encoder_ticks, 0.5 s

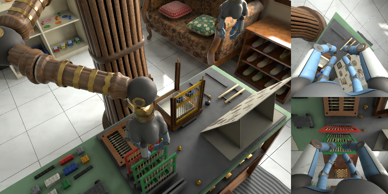R joints 54 79 -102 94 78 -78 -2, 701 -323 273, 0 0 -100, 70 71 0, 36, tips 0 -30 178, 26 0 178, 0 26 178, -26 0 178. L joints 72 108 -119 135 82 -57 -34, 461 362 341, 0 0 -100, 8 100 0, 37, tips 0 28 179, 28 0 179, 0 -28 179, -27 0 178. Torso joints 541. Base. Camera 1054 -528 973, -58 35 -73, 58 81 -7
2658,2951,884,3120,2936,1157,2020,36,0,-30,178,26,0,178,0,26,178,-26,0,178,2864,3272,691,3579,2980,1401,1662,37,0,28,179,28,0,179,0,-28,179,-27,0,178,541,0,0,2048

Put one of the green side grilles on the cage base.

2644,2913,845,3077,2904,1200,2009,36,0,-28,179,28,0,179,0,28,179,-28,0,179,2864,3273,692,3580,2981,1401,1661,37,0,29,179,28,0,179,0,-29,179,-28,0,179,540,0,0,2048
